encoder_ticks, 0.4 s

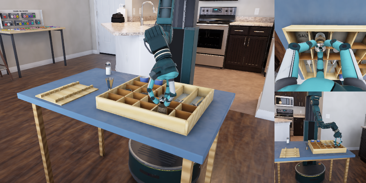R joints -16 27 76 27 -73 137, 547 184 94, 0 0 -100, -53 -85 0, 28, tips 0 -23 152, 20 11 152, -18 10 152. Torso joints 695. Base. Camera 1242 458 415, -81 -45 -36, -49 87 1
1865,2350,2917,2351,1220,3609,28,0,-23,152,20,11,152,-18,10,152,695,0,0,2048

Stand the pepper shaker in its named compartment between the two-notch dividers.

1865,2349,2891,2356,1245,3595,13,0,-10,146,5,0,145,-5,2,146,695,0,0,2048
